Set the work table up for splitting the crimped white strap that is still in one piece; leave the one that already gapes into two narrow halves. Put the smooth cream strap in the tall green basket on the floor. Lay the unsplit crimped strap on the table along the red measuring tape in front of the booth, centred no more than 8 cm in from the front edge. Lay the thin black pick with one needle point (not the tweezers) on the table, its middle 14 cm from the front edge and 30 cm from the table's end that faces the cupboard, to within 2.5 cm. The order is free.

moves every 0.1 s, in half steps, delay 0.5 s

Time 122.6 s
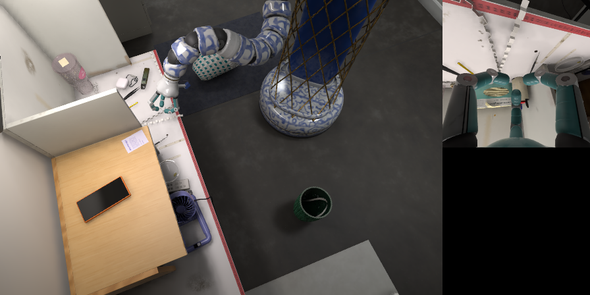C568 R428746391458582460516464408026t500479633i518510633m482510633e517714434

hold
R502498500
hold
R500500498
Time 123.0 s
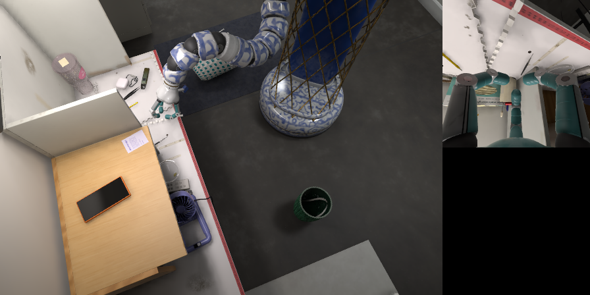C568 R429747385460582459532471410026t500479633i518510633m482510633e515715432

R494508484500502500500t500502498i496498498m504498498
R484518465500504500500t500503500i498499500m502499500
R472532440500506500500t500503499i496497498m504498498
R464542423500506500500t500501501i500500501m500500501
R461552411500508500500t500502499i497498499m503498499
R459554410498508500500t500500501i501501501m499501501
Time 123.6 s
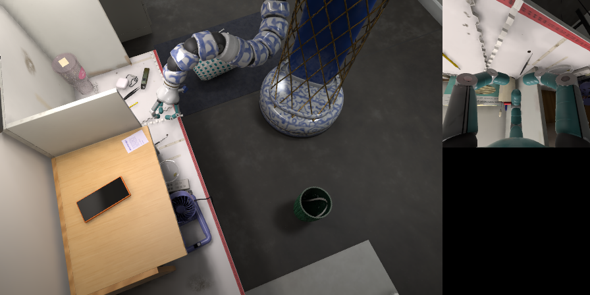C568 R429747384460582459533471410026t500479633i518510633m482510633e515715432

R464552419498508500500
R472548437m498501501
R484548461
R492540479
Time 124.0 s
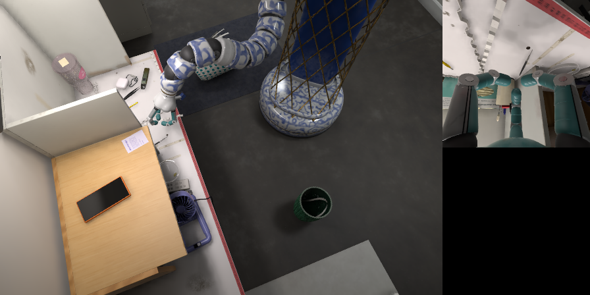C568 R425751377459582460531472409019t500482632i515508631m485509631e510715431

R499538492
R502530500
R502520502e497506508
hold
